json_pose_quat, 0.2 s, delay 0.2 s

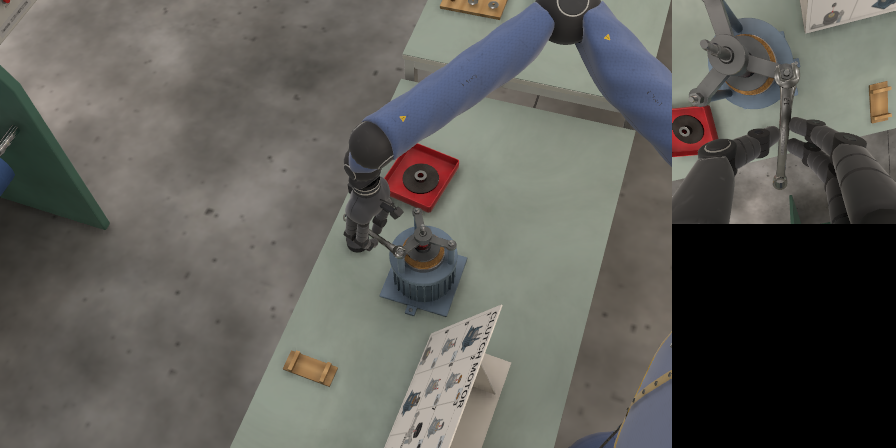R 810 -36 208, 0 0 -100, 13 99 0, 8, tips 0 -16 176, 15 15 178, -15 14 178. Base. Camera 239 701 1700, 37 -40 -84, -83 -54 -11
{"arm": {"position": [0.810, -0.036, 0.208], "rotation": [0.000, 0.065, 0.998, 0.000], "gripper": 0.008, "thumb": [0.000, -0.016, 0.176], "index": [0.015, 0.015, 0.178], "middle": [-0.015, 0.014, 0.178]}, "base": [0.000, 0.000, 0.000]}

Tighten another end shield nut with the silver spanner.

{"arm": {"position": [0.806, -0.054, 0.209], "rotation": [-0.003, 0.175, 0.985, -0.002], "gripper": 0.000, "thumb": [0.000, -0.003, 0.170], "index": [0.015, 0.003, 0.173], "middle": [-0.015, 0.002, 0.173]}}
